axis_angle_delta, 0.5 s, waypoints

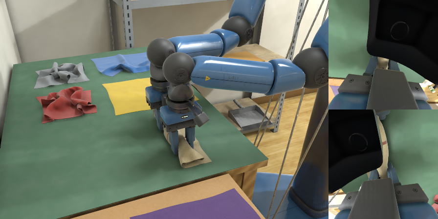R 534 -47 817, -5 0 -100, 100 -3 -5, 26. L 534 73 817, -5 0 -100, -100 3 5, 33. Base. Camera 808 668 1312, -30 -81 -50, -93 36 -2

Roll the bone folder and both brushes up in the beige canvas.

right position: 0.0 0.0 0.0; gripper: 2.1
left position: 0.0 0.0 0.0; rotation: 0.91 -0.40 0.01 0.1; gripper: 2.4
base: 0.0 0.0 0.0
